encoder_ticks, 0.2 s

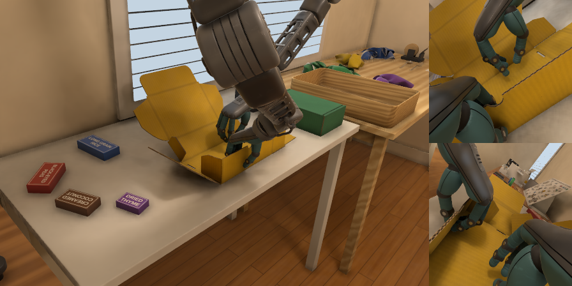R joints 5 54 -85 101 21 -1 -10, 121 -119 783, 3 17 -99, 17 97 17, 13, tips 11 33 120, 27 62 128, 4 59 126, -13 59 123. L joints -37 5 -60 79 102 56 -82, 22 -48 764, 0 -1 -100, -100 2 0, 0, tips 16 -45 120, 20 -56 123, 5 -58 123, -12 -59 122. Torso joints 636. Base. Camera -450 680 1271, 56 -69 -46, -77 -64 4
2101,2661,1080,3197,2283,2034,1939,13,11,33,120,27,62,128,4,59,126,-13,59,123,1626,2110,1368,2948,3203,2681,1113,0,16,-45,120,20,-56,123,5,-58,123,-12,-59,122,636,0,0,2048

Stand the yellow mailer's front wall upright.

2081,2754,1107,3315,2279,2010,1943,74,12,0,121,25,92,128,4,87,125,-13,86,123,1627,2113,1371,2946,3205,2679,1113,0,20,-68,108,20,-39,116,5,-52,121,-12,-54,121,636,0,0,2048
